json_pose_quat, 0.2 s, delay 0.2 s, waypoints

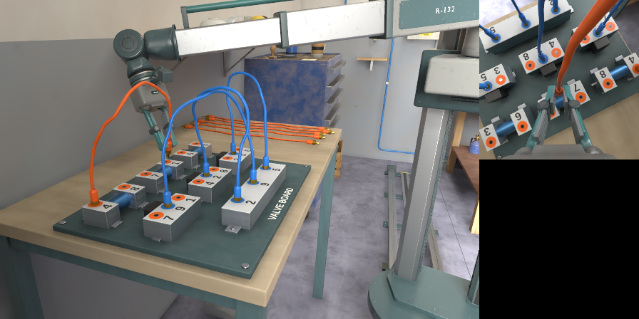R 659 -551 115, 8 50 -86, 99 -16 0, 12. Base. Camera 1192 42 355, -76 -55 -34, -59 81 0
{"arm": {"position": [0.659, -0.551, 0.115], "rotation": [0.170, -0.736, -0.625, -0.199], "gripper": 0.012}, "base": [0.000, 0.000, 0.000]}

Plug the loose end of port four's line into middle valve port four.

{"arm": {"position": [0.671, -0.478, 0.105], "rotation": [0.266, -0.643, -0.672, -0.253], "gripper": 0.000}}
